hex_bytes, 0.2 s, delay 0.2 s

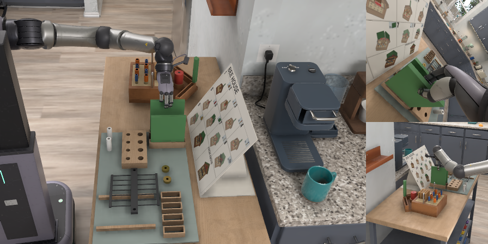R -1 906 1160, 0 100 0, 10 0 -100, 7, tips 13 30 104, 20 50 105, 5 50 105, -8 34 51. Base. Camera 1897, 4 65 76, 100 -6 0

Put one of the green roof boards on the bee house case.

7FC7F87F6800800800FFF8008008008008008008008008008008007E4800800800
